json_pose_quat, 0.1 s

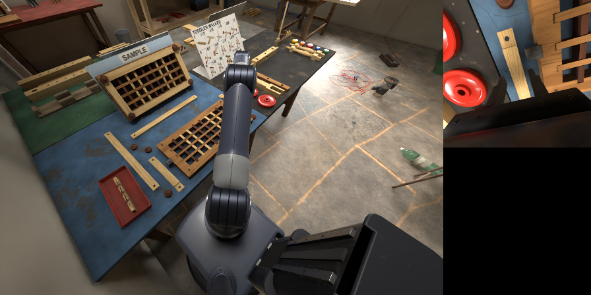R 451 -519 56, 0 1 -100, -4 100 1, 45. Base. Head -46 56. Camera -9 99 664, 39 -41 -83, -72 -69 0
{"arm": {"position": [0.451, -0.519, 0.056], "rotation": [0.002, 0.021, -1.000, -0.003], "gripper": 0.045}, "base": [0.000, 0.000, 0.000], "head": [-0.809, 0.971]}

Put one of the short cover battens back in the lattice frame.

{"arm": {"position": [0.451, -0.520, 0.049], "rotation": [-0.001, 0.014, -1.000, -0.001]}}
